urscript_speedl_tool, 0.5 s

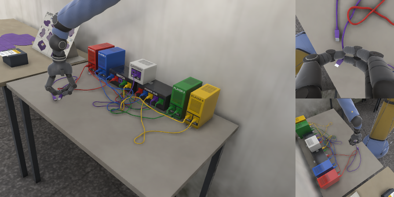R -364 622 1051, 0 100 0, 86 0 51, 0, tips 0 -12 158, 15 6 160, -15 8 160. Base. Camera 673, 5 50 87, 99 -11 0

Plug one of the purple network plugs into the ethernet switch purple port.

speedl(in_tool([0.000, 0.013, -0.010, -0.01, 0.00, 0.24]), a=5)
rq_move(255)
set_thumb([0.000, 0.000, 0.000])
set_index([0.000, 0.000, 0.000])
set_middle([0.000, 0.000, 0.000])
set_base([0.000, 0.000, 0.000])
